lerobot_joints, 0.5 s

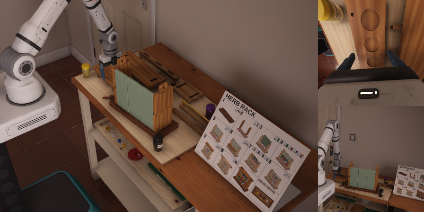R joints -10 46 113 1 21 -80, 535 86 61, 0 1 -100, 100 0 0, 99. Torso joints 598. Base. Camera -328 -1443 1310, 46 61 -65, 80 -61 0
{"j1.pos": -10.1, "j2.pos": 46.3, "j3.pos": 113.0, "j4.pos": 0.9, "j5.pos": 20.5, "j6.pos": -80.5, "grip.pos": 90, "t1.pos": 597.8, "forward.pos": 0.0, "left.pos": 0.0, "turn_left.pos": 0.0}

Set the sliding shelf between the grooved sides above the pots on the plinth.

{"j1.pos": -10.1, "j2.pos": 48.6, "j3.pos": 112.1, "j4.pos": 1.0, "j5.pos": 19.1, "j6.pos": -80.6, "grip.pos": 55, "t1.pos": 597.8, "forward.pos": 0.1, "left.pos": 0.0, "turn_left.pos": 0.0}
